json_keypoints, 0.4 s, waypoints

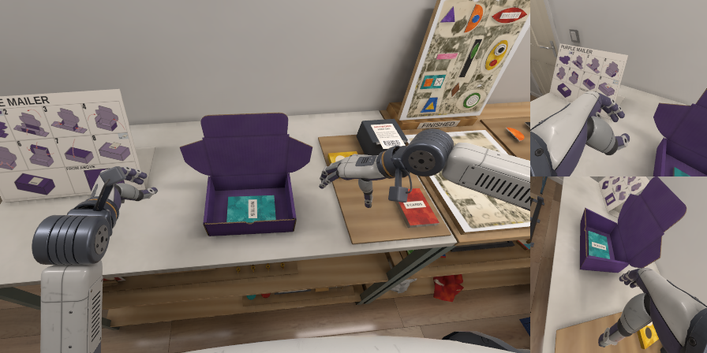R 465 -248 968, 0 -1 -100, 60 80 -1, 96, tips 15 -14 122, 21 107 123, 4 108 124, -12 108 121, -28 106 101. L 488 231 1041, 53 -42 -73, -72 -68 -13, 30, tips 15 -24 124, 24 -69 126, 6 -69 125, -10 -40 67, -21 -39 60. Base. Head -6 52. Camera 125 -8 1501, 61 -6 -79, -10 -100 0
{"right": {"points": [465.3, -246.7, 1088.3, 430.2, -293.9, 968.7, 500.0, -201.3, 967.9], "thumb": [15.3, -14.0, 122.2], "index": [20.9, 107.2, 123.4], "middle": [4.0, 108.1, 124.3], "ring": [-12.2, 108.1, 121.0], "little": [-27.9, 105.7, 101.4]}, "left": {"points": [424.3, 281.9, 1129.0, 469.8, 214.0, 1037.7, 505.9, 248.1, 1044.1], "thumb": [14.9, -24.0, 124.2], "index": [23.6, -68.8, 125.7], "middle": [6.1, -69.2, 124.8], "ring": [-10.2, -40.3, 66.6], "little": [-21.2, -38.9, 59.8]}, "base": [0.0, 0.0, 0.000], "head": [-0.099, 0.906]}

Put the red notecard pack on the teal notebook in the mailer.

{"right": {"points": [459.0, -394.0, 1080.3, 450.3, -451.4, 960.4, 466.8, -336.6, 960.3], "thumb": [15.3, -14.8, 122.0], "index": [20.9, 107.6, 123.3], "middle": [4.0, 108.4, 124.4], "ring": [-12.7, 107.9, 120.9], "little": [-27.8, 106.0, 101.5]}, "left": {"thumb": [14.9, -23.8, 124.4], "index": [23.6, -68.7, 125.8], "middle": [6.0, -68.5, 124.7], "ring": [-9.5, -40.5, 66.4], "little": [-20.8, -38.8, 59.9]}, "base": [0.0, -0.1, 0.000]}
